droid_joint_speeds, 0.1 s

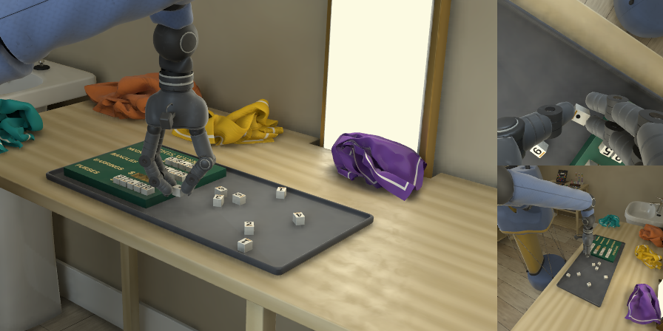R joints -32 118 25 133 -67 10 55, 525 -440 60, 0 0 -100, -7 100 0, 12, tips 0 -18 176, 15 16 177, -15 18 179. Torso joints 578. Base. Camera -769 -947 629, 90 26 -36, 29 -96 2

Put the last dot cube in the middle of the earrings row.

[-0.22, 0.17, 0.26, -0.06, 0.04, 0.07, 1.54, 1.00, 0.000, 0.000, 0.000, 0.000, 0.000, 0.000, 0.000, 0.000, 0.000, 0.000, 0.000, 0.000, 0.00]
